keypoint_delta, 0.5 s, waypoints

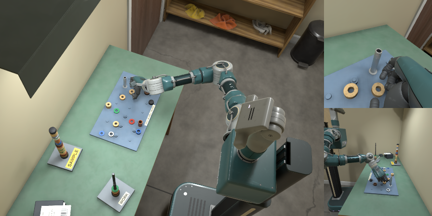R -35 1296 880, -39 92 -10, -24 0 97, 25, tips 17 20 107, 17 75 108, 6 44 74, -10 41 66, -21 39 59. Camera 1332, 8 85 52, 100 -10 0

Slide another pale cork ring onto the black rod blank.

R499514509499499505501499496t500501500i500499500m500500500r500500500l500500500
